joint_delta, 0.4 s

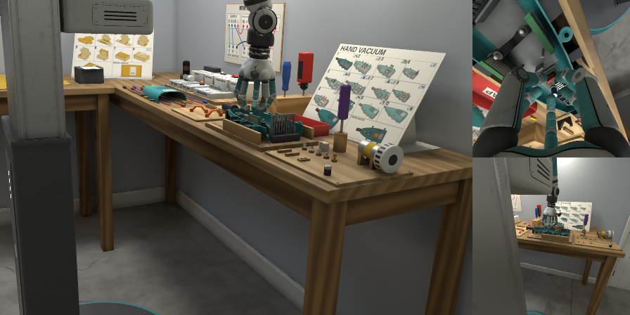R joints 2 44 116 16 21 -109, 510 7 930, 0 10 -99, -2 99 10, 34, tips 0 -25 146, 24 -8 147, 15 21 147, -15 20 147, -24 -8 147. Torso joints 856. Base. Camera -221 -1229 1179, 46 84 -27, 88 -47 4

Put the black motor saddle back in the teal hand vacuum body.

R426476465415547716501t500500500i500500500m500500500r500500500l500500500 B500500500
